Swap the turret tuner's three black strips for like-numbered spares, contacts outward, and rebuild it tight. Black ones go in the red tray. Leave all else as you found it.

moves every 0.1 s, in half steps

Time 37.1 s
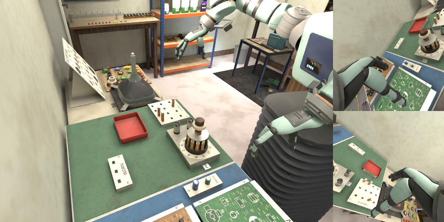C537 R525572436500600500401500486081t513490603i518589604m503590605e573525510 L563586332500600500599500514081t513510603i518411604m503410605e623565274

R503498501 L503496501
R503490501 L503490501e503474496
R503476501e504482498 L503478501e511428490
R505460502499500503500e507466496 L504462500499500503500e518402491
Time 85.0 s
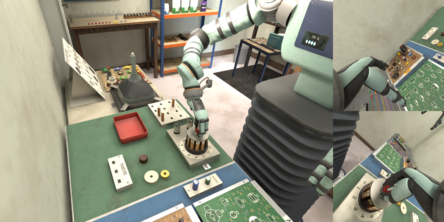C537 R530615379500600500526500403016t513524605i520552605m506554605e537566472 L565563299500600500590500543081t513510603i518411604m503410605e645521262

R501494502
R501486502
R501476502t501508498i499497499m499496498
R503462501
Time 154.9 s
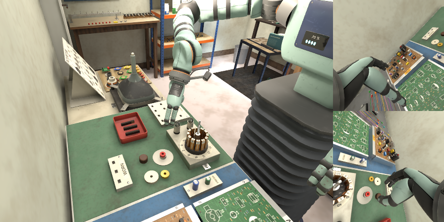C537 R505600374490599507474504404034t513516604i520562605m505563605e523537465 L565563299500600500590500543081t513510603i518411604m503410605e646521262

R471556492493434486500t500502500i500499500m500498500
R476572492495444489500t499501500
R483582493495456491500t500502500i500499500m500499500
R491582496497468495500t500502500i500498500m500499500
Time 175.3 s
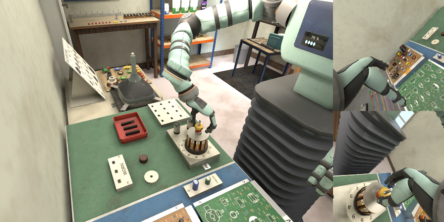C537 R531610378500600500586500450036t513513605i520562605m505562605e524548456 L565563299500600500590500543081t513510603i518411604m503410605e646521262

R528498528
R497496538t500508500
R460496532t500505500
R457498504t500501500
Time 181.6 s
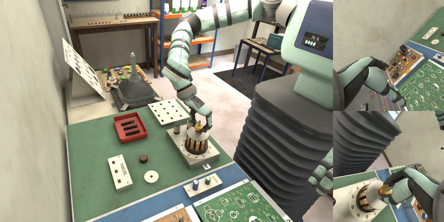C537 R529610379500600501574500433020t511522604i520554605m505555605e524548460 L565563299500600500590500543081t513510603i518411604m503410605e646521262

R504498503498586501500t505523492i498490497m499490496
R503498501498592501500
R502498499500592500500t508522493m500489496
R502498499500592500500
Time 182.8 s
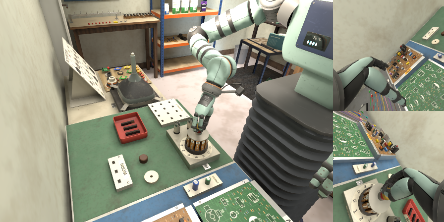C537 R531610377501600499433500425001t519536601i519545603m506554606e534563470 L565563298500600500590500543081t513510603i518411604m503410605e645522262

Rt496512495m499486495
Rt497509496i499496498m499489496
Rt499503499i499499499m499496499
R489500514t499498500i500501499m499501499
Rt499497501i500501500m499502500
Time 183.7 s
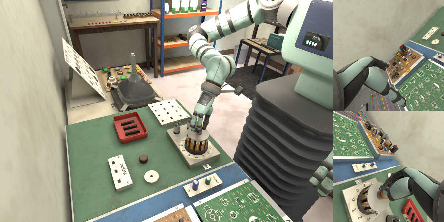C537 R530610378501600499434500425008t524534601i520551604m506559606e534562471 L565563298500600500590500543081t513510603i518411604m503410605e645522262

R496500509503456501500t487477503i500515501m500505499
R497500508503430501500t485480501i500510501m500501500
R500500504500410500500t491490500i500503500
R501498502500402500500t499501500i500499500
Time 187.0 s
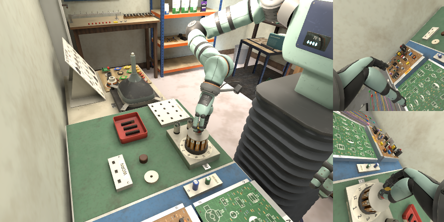C537 R531610378501600499442500419009t518530603i519547603m506556605e532558471 L566563298500600500590500543081t513510603i518411604m503410605e645522262

Rt497516494i499495499m499486495
hold
Rt495504498i500501500m499492497
R488498513t493490502i501510501m499501498
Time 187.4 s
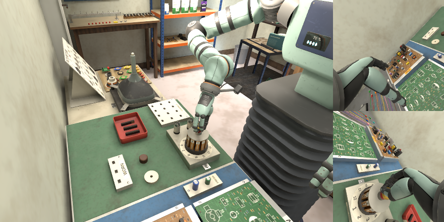C537 R531610377500600499441500419002t520536601i519547604m506555606e532558471 L566563298500600500590500543081t513510603i518411604m503410605e645522262

R488498513t492481504i501515502m499507500
Rt491480504i501515502m499507500
Rt488478503i500508501m500506500
R497500511500496500500t486477502
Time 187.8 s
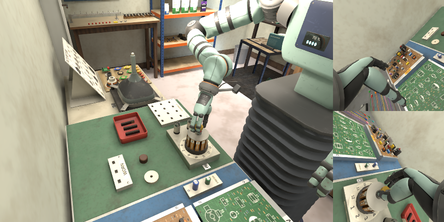C537 R529610379500600500441500419031t517519605i520562606m505562605e532558472 L565563299500600500591500543081t513510603i518411604m503410605e645522262

R501498506500480500500t491490500m500501500
R501498502502458499500t499501500
R503498501502436499500t502505500
R503498501500420500500t503506500
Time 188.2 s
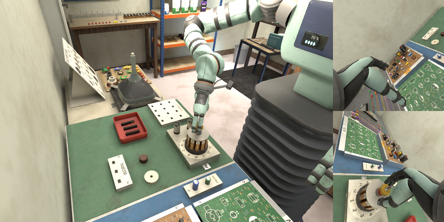C537 R529610379500600501467501406038t511513605i520563606m505563605e529551473 L565563299500600500590500543081t513510603i518411604m503410605e645521262

R501498502500414500500
R498496501499416498500
R497494499499430498500
R499494498497446499500t500503500i500496500m500497500
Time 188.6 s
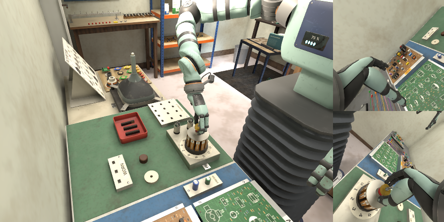C537 R529610379500600500526500403034t512516605i520563606m505563605e524539469 L565563299500600500590500543081t513510603i518411604m503410605e645521262

R504496500499468498500t500505500i500494500m500495500
R503496501500486500500t500505500i500494500m500495500
Rt500505500i500494500m500495500
Rt500500499i500494500m500495500
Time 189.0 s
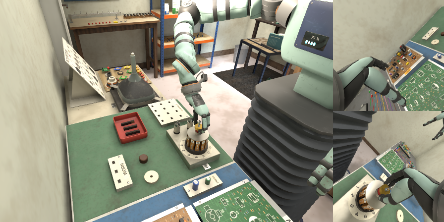C537 R529610379500600500541500409025t513520605i520556606m505558605e523540467 L565563299500600500590500543081t513510603i518411604m503410605e646521262

Rt500499500i500499500m500495500
Rt500505499i500496499m500498499
Rt501515497i499493498m500496498
Rt501520495i499491497m500494497
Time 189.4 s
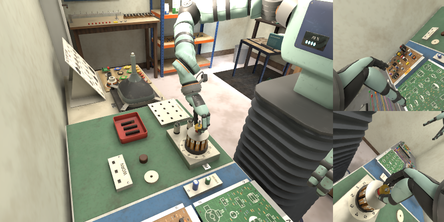C537 R529610379500600500540500409022t513520605i520555606m505555605e523540467 L565563299500600500590500543081t513510603i518411604m503410605e646521262

Rt501518495
Ri498490497m500493497
R503496501500502500500
R503496501500520500500
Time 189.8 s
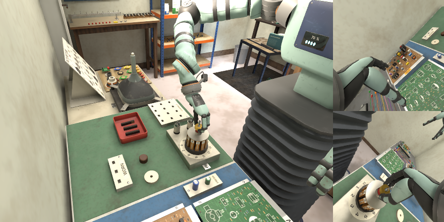C537 R529610379500600500540500408021t513522604i520555606m505555605e524540467 L565563299500600500590500543081t513510603i518411604m503410605e646521262

R504498503500542500500
R504498503500562500500e508504520
R504498503500578500500
R503498501500586500500t506517495m499491497
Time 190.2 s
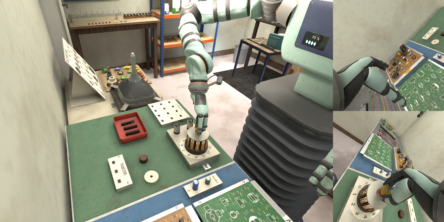C537 R530610379501600501489501401020t507523604i520553605m506557605e525541471 L565563299500600500590500543081t513510603i518411604m503410605e646521262

R500498500500588500500t509519494i498490497m499489496
R497496499498590501500t511522493i498490496m499487495
R494498501499590503500i498491497m499486495
R491498505499574503500t504520493m499484494
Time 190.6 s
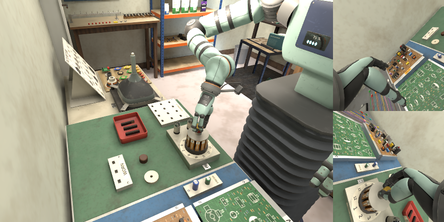C537 R531610378501600499432500427010t518530603i519548604m506557605e531556470 L566563298500600500590500543081t513510603i518411604m503410605e646521262

R490498507501556502500t498516494i499493498m499483493
R490498512501532502500t496513495i499494498m499487495
hold
Rt495511496i499494498m499488495
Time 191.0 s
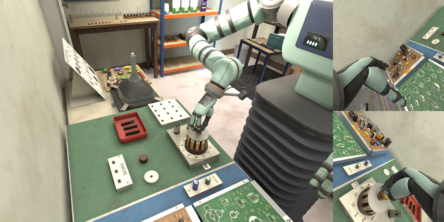C537 R530610377500600499419499441000t521538600i519545603m505554605e533562466 L565563298500600500590500543081t513510603i518411604m503410605e645522262

Rm499487495
hold
Rt493501500i499500500m500492497
R495498516t492486503i501511501m500502499
Rt491477504i502518502m500509500
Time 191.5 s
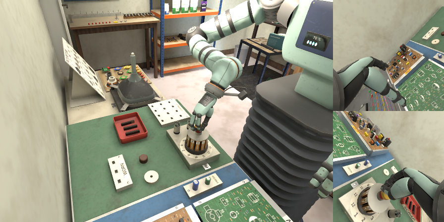C537 R530609377500600499419499441000t522539600i519547604m506555605e533562466 L565563298500600500590500543081t513510603i518411604m503410605e645521262

Rt490474504i501518501m500510500
Rt487472504
Rt486474503i499504500m500503500
Rt492490500
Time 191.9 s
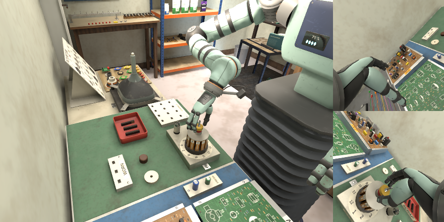C537 R529609379500600499419499441041t512511604i520565605m505564605e533562467 L565563299500600500591500542081t513510603i518411604m503410605e645521262

R502500499502500499500t499502500i500499500m500499500
R504498498t502506500
Rt503506500
hold
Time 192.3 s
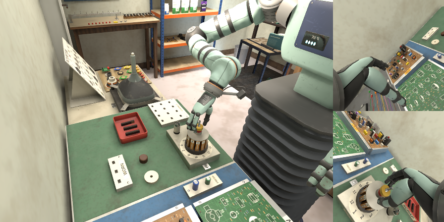C537 R529610379500600500419500442039t511512604i520564605m505564605e532562466 L565563299500600500590500543081t513510603i518411604m503410605e645521262

R502496504
R500492504
R501490502
R501484502
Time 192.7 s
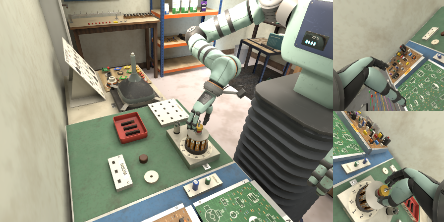C537 R529609379500600500419500441036t513515604i520564605m505563605e532562466 L565563299500600500590500543081t513510603i518411604m503410605e646521262

R503474501
R503460501
R496454497500496500500t500497500i500503500m500504500
R468456478500478500500t500493500i500507500m500508500
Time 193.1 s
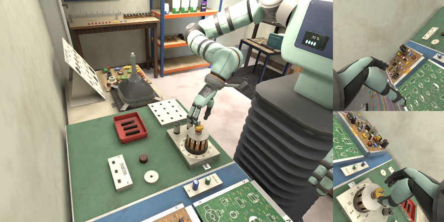C537 R529602379500600500420500440037t513514604i520564605m505564605e530558466 L565563299500600500590500543081t513510603i518411604m503410605e646521262

R437462456500460500500
R415478440500448500500
R406494431500442500500
R406514431497442499500
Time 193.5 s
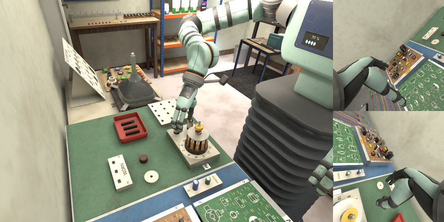C537 R512597366500600501446501416050t513508604i520570605m505571605e525549460 L565563299500600500590500543081t513510603i518411604m503410605e645521262

R411534436497444499500
R423558445496450502500
R436576454496458502500
R451588466497470504500
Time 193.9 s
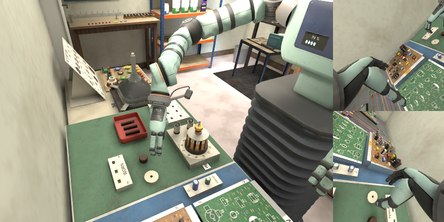C537 R495609354501600500481501402050t513508604i520571605m505571605e524552443 L565563299500600500590500543081t513510603i518411604m503410605e646521262

R468592478499480503500
R486584491499490503500
R497570499499496503500
R501552502
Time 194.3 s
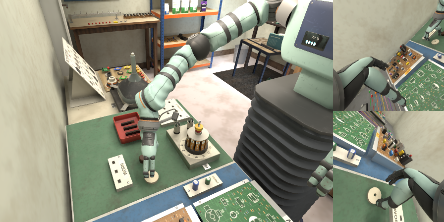C537 R490627350500600500491500400050t513508604i520571605m505571605e530561430 L565563299500600500590500543081t513510603i518411604m503410605e646521262

R504536503
R504522503
R504510503
hold
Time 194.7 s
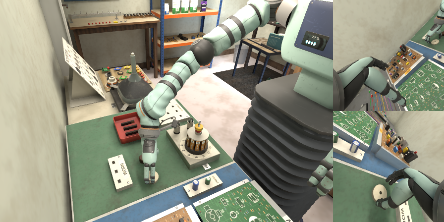C537 R490633350500600500491500400050t513508604i520571605m505571605e533564427 L565563299500600500590500543081t513510603i518411604m503410605e646521262

hold
hold
R502508504
R502520504t500504500i500497500m500497500
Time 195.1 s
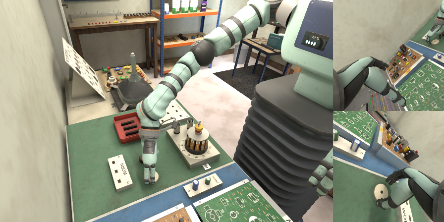C537 R490635350500600500491500400050t513508604i520570605m505571605e533564426 L565563299500600500590500543081t513510603i518411604m503410605e646521262

R502522504t500506500i500495500m500495500
R501516502t500506500i500495500m500495500
R501508502t500505500i500495500m500495500
R502502504t500499500i500495500m500499500
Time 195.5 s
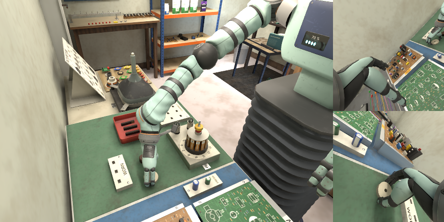C537 R490639350500600500491500400041t513512604i520565605m505566605e535565423 L565563299500600500590500543081t513510603i518411604m503410605e646521262

Rt500502500i500499500m500499500
Rt500507499i499499500m500497499
Rt501510499i499499500
Ri499497500m500496499
Rt501509499i500496499m500495499
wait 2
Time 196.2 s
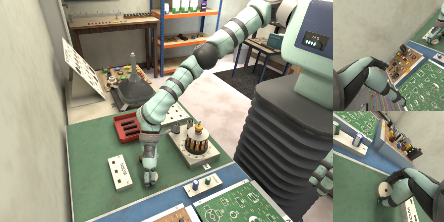C537 R490639350500600500491500400039t513513604i520565605m505566605e536565423 L565563299500600500590500543081t513510603i518411604m503410605e646521262

R502494504
R502488504
R501476502
R501458502
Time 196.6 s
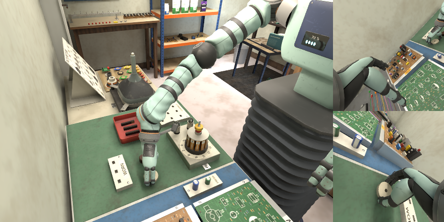C537 R490637350500600500491500400039t513513604i520565605m505566605e534565425 L565563299500600500590500543081t513510603i518411604m503410605e646521262

R504428503
R505402506
R514392513e462448558
R526392520
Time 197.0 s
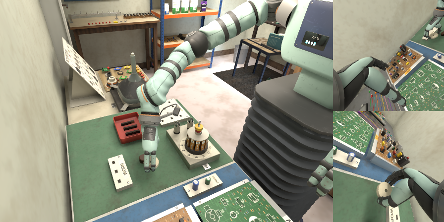C537 R491618351499600500491500400039t513513604i520565605m505566605e527557436 L565563299500600500590500543081t513510603i518411604m503410605e646521262

R543400532
R558412542
R569430552
R579448558
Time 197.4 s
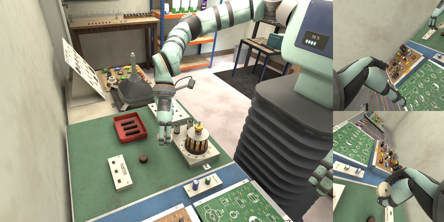C537 R501601358499600499490499400039t513513604i520565605m505566605e523547453 L565563299500600500590500543081t513510603i518411604m503410605e646521262

R586468564
R587484565
R583492561
R572498553
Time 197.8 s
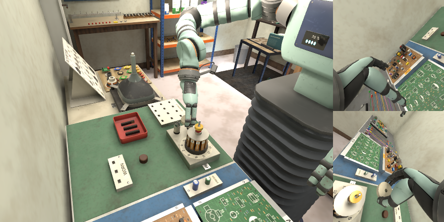C537 R521596373499600499491499400039t513513604i520565605m505566605e526544469 L565563299500600500590500543081t513510603i518411604m503410605e646521262

R555510542
R539518527
R521516514
R507510505
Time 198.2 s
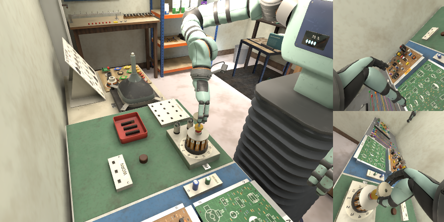C537 R529598379499600499491499400039t513513604i520565605m505566605e529546476 L565563299500600500590500543081t513510603i518411604m503410605e646521262

R501506502
R500500500502500499500
hold
R503498501
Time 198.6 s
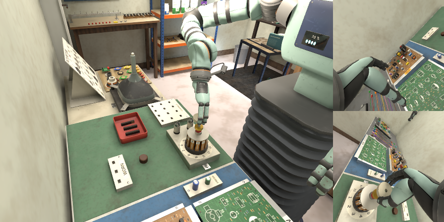C537 R530600379500600500491500400039t513513604i520565605m505566605e529546475 L565563299500600500590500543081t513510603i518411604m503410605e646521262

hold
hold
R501500502
R503504501
R503508501
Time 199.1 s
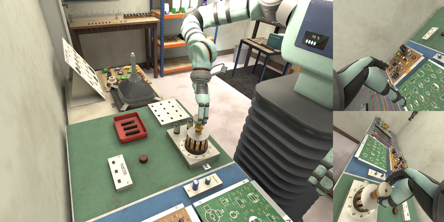C537 R530601379500600500491500400039t513513604i520565605m505566605e529547475 L565563299500600500590500543081t513510603i518411604m503410605e646521262

R500508500
R500510500
R503514501
R503518501
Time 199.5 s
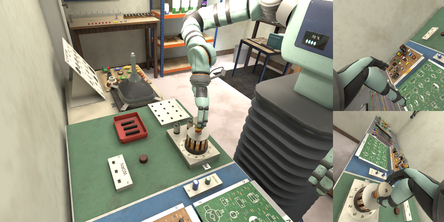C537 R530604379500600500491500400039t513513604i520565605m505566605e529549475 L565563299500600500590500543081t513510603i518411604m503410605e646521262

R503518501
R502512504
R501506502
hold
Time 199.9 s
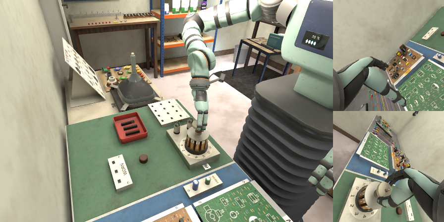C537 R530607379500600500491500400039t513513604i520565605m505566605e530551475 L565563299500600500590500543081t513510603i518411604m503410605e646521262

R503498501
hold
hold
R501498502500502500500t500506499i499497500m500497500
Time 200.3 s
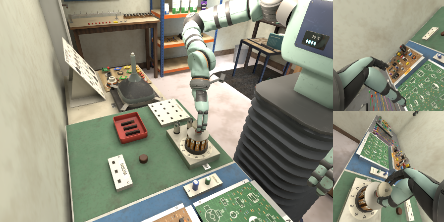C537 R530607379500600500491500400039t513513604i520565605m505566605e530551475 L565563299500600500590500543081t513510603i518411604m503410605e646521262

R501498502498504501500t500502500i500499500m500499500
Rt500499500i500501500m500501500
Rt500499500i500501500m500501500
R503496501t500498500i500502500m500502500
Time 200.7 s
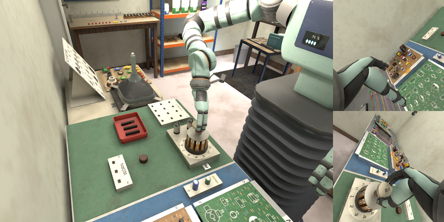C537 R530607379500600500489500401042t513512604i520566605m505567605e530551475 L565563299500600500590500543081t513510603i518411604m503410605e646521262

R503492501t500498500i500503500m500502500
R501486502t500496500i500504500m500504500
R501480502m500503500
R501472502i500502500
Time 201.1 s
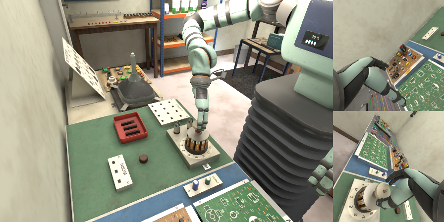C537 R530604379500600500489500401049t513508604i520570605m505571605e530550475 L565563299500600500590500543081t513510603i518411604m503410605e646521262

R496464500t500504500i500497500m500497500
R462460492500504500500t500506500i500495500m500495500
R425464485500508500500i500495500m500495500
R399478478500510500500t500501500i500499500m500498500
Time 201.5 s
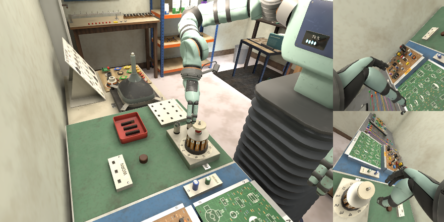C537 R518597377500600500485500401040t513513604i520565605m505566605e527544473 L565563299500600500590500543081t513510603i518411604m503410605e646521262

R389494476500510500500t500504500i499498500m500498500
R389516476500510500500t500501500i500498500m500498500
R394536478500510500500t500502500
R405558481499510503500t500506499i500497500m500496499
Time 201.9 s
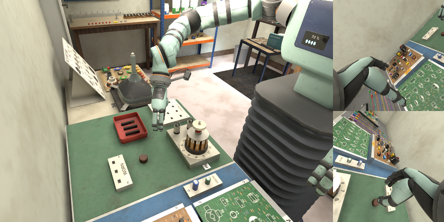C537 R494602371501600500478500402036t513515604i520564605m505564605e524545463 L565563299500600500590500543081t513510603i518411604m503410605e646521262

R420576485499508503500t500501500i500499500m500499500
R443588489499506503500t500499500i500501500
R463592494499506503500i500501500
R481582498
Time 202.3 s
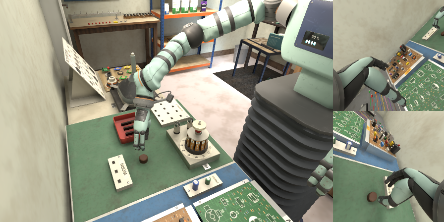C537 R483621369501600499474500403035t513515604i520563605m505563605e526556450 L565563299500600500590500543081t513510603i518411604m503410605e646521262

R494568501
R501550502501500502500
R504536503
R503522501
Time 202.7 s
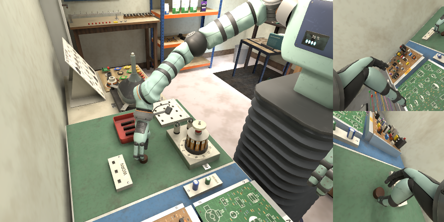C537 R482632368501600500474500403036t513515604i520563605m505563605e529562445 L565563299500600500590500543081t513510603i518411604m503410605e646521262

R503510501
hold
hold
hold
R501510502
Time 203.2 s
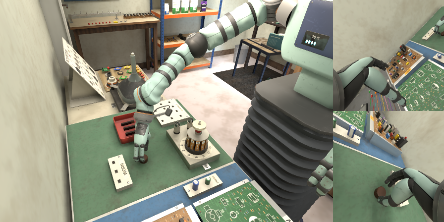C537 R482633368500600500474500404036t513515604i520563605m505563605e530563444 L565563299500600500590500543081t513510603i518411604m503410605e646521262

R501522502t500503500i500498500m500497500
R503522501t500505500i500496500m500495500
R503514501i500496500m500495500
R501506502t500504500i500496500m500495500
